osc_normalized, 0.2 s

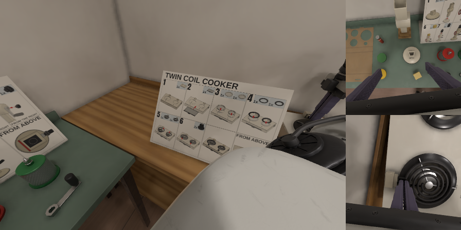R -37 -770 98, -1 0 -100, -36 93 0, 3. L 407 423 315, 34 17 -93, 35 -94 -4, 128. Base. Head -48 37. Camera 128 -65 427, 53 -59 -61, -74 -67 0

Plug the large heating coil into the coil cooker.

[0.000, 0.000, 0.000, 0.000, 0.000, 0.000, 0.90, 0.000, 0.000, 0.000, 0.000, 0.000, 0.000, -1.00, 0.000, 0.000, 0.000, 0.000, 0.000]
